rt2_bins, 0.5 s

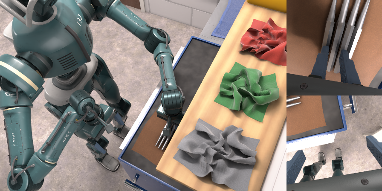R 365 -195 520, 26 -2 -96, 0 -100 2, 110. L 521 -20 415, 1 0 -100, -100 0 -1, 21. Base. Camera 736 -403 1417, -34 39 -86, 86 49 -12

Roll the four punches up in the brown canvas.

0 128 129 128 126 130 137 9 128 127 131 128 128 128 207 128 128 128
